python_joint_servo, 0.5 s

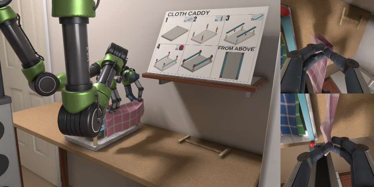R joints -23 -6 129 32 -106 126, 363 -60 189, 0 -12 -99, 0 -99 12, 0, tips 0 4 141, 12 17 145, -12 16 145. L joints -14 17 89 68 -82 109, 553 -74 193, 0 -52 -86, 0 -86 52, 0, tips 0 0 143, 12 -14 144, -12 -12 146. Torso joints 720. Base. Camera -344 -738 501, 78 57 -24, 59 -81 1
right.servo_j([-0.394, -0.110, 2.257, 0.556, -1.851, 2.203])
right.gripper.move(0.000)
right.move_thumb(0.000, 0.004, 0.141)
right.move_index(0.012, 0.017, 0.145)
right.move_middle(-0.012, 0.016, 0.145)
left.servo_j([-0.247, 0.294, 1.546, 1.185, -1.432, 1.907])
left.gripper.move(0.000)
left.move_thumb(0.000, 0.000, 0.143)
left.move_index(0.012, -0.014, 0.144)
left.move_middle(-0.012, -0.012, 0.146)
torso.move(0.720)
base.move(0.000, 0.000, 0.000)

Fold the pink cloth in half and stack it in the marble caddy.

right.servo_j([-0.336, -0.053, 2.268, 0.684, -1.863, 2.227])
right.move_thumb(0.000, 0.012, 0.137)
right.move_index(0.012, 0.010, 0.143)
right.move_middle(-0.012, 0.008, 0.142)
left.servo_j([-0.294, 0.395, 1.585, 0.945, -1.556, 2.068])
left.move_thumb(0.000, -0.010, 0.137)
left.move_index(0.012, -0.010, 0.142)
left.move_middle(-0.012, 0.000, 0.141)
